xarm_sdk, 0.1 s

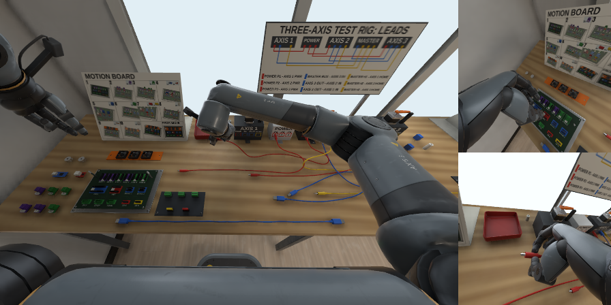R 543 53 113, 6 28 -96, 82 -57 -11, 0, tips 17 35 107, 25 56 108, 6 45 64, -13 42 57. L 422 402 283, -2 -25 -97, -41 -88 24, 20, tips 16 -28 124, 25 -65 124, 6 -65 124, -13 -41 66. Base. Camera 126 2 558, 62 0 -78, 1 -100 0
right.set_servo_cartesian([542.8, 52.8, 112.5, -173.3, -15.4, 53.5])
right.set_gripper_position(0)
right.move_thumb(17.0, 34.5, 107.1)
right.move_index(24.7, 55.8, 108.4)
right.move_middle(5.6, 44.8, 63.8)
right.move_ring(-13.4, 41.7, 56.9)
left.set_servo_cartesian([421.7, 401.6, 283.5, 166.4, -5.2, -23.9])
left.set_gripper_position(175)
left.move_thumb(16.3, -28.4, 124.0)
left.move_index(25.1, -64.6, 124.3)
left.move_middle(5.6, -64.6, 124.3)
left.move_ring(-13.2, -40.7, 66.3)
base.move(0.0, 0.0, 0.0)

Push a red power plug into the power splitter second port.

right.set_servo_cartesian([541.6, -1.9, 138.5, -169.7, -14.8, 39.0])
right.move_thumb(19.0, 43.5, 103.1)
right.move_index(23.7, 47.8, 104.4)
right.move_middle(5.6, 45.1, 63.8)
right.move_ring(-13.4, 43.1, 56.3)
left.set_servo_cartesian([421.7, 400.8, 283.8, 166.4, -5.2, -23.9])
left.move_thumb(16.4, -28.5, 124.0)
left.move_index(25.5, -65.3, 124.4)
left.move_middle(5.6, -65.3, 124.4)
left.move_ring(-13.4, -40.8, 65.8)
